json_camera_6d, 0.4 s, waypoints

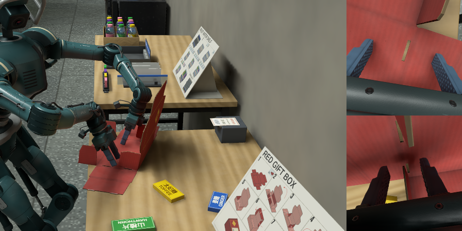R -218 165 1731, 41 86 31, 14 -39 91, 46. L -202 90 1956, -36 84 40, 11 -39 91, 90. Base. Camera 1682, 4 -91 -41
{"right": {"position": [-0.218, 0.165, 1.731], "rotation": [-0.902, 0.325, 0.283, 0.144, -0.391, 0.909], "gripper": 0.046}, "left": {"position": [-0.202, 0.090, 1.956], "rotation": [-0.924, -0.379, -0.047, 0.113, -0.391, 0.914], "gripper": 0.090}, "base": [0.000, 0.000, 0.000]}

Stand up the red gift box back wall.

{"right": {"position": [-0.285, 0.145, 1.738], "rotation": [-0.875, 0.347, 0.337, 0.192, -0.390, 0.901], "gripper": 0.046}, "left": {"position": [-0.203, 0.100, 1.963], "rotation": [-0.901, -0.428, -0.073, 0.111, -0.389, 0.914], "gripper": 0.090}, "base": [0.000, 0.000, 0.000]}
